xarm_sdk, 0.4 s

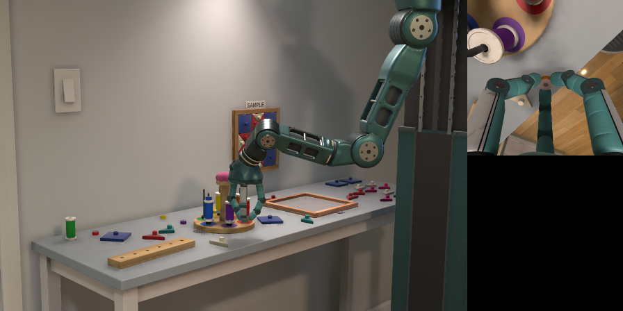R 387 -313 63, 1 0 -100, -11 99 0, 15, tips 0 -15 152, 15 8 152, -13 8 152. Base. Camera 1615 843 481, -71 -69 -15, -70 71 1
arm.set_servo_cartesian([387.1, -313.0, 62.7, -180.0, 0.4, -173.9])
arm.set_gripper_position(86)
arm.move_thumb(0.0, -15.0, 152.1)
arm.move_index(14.5, 8.4, 151.8)
arm.move_middle(-13.3, 7.7, 152.4)
base.move(0.0, 0.0, 0.0)

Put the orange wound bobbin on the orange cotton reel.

arm.set_servo_cartesian([324.4, -299.3, 98.1, -180.1, 0.1, -179.5])
arm.set_gripper_position(0)
arm.move_thumb(0.0, -7.2, 148.4)
arm.move_index(4.3, 2.9, 146.2)
arm.move_middle(-2.2, 1.2, 146.5)
base.move(0.1, 0.0, 0.0)
